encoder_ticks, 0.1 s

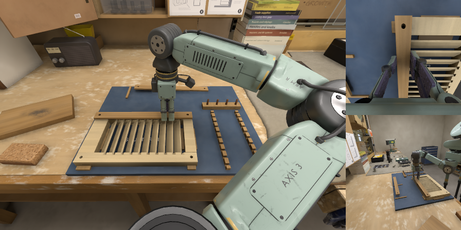R joints 60 111 -73 114 117 -96 -31, 632 19 66, 0 0 -100, -100 -1 0, 31. Torso joints 600. Base. Head 0 44. Camera 238 0 433, 72 0 -69, 0 -100 0
2729,3311,1222,3346,3375,953,1691,31,600,0,0,2048,2049,2548

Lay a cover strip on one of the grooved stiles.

2730,3306,1218,3351,3370,957,1693,18,600,0,0,2048,2049,2548
